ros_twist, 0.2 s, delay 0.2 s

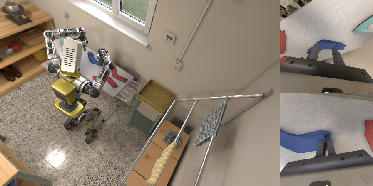R 519 60 895, -1 6 -100, 25 -97 -6, 8. L 449 233 1063, 1 0 -100, 67 74 1, 40. Base. Camera -514 -780 2195, 58 16 -80, 48 -86 18

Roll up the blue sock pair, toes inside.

right_twist: {linear: {x: -0.003, y: 0.003, z: 0.001}, angular: {x: -0.02, y: -0.01, z: 0.00}}
right_gripper: {position: 0.007}
left_twist: {linear: {x: 0.000, y: 0.000, z: 0.000}, angular: {x: 0.00, y: 0.00, z: 0.00}}
left_gripper: {position: 0.040}
cmd_vel: {linear: {x: 0.000, y: 0.000}, angular: {z: 0.00}}
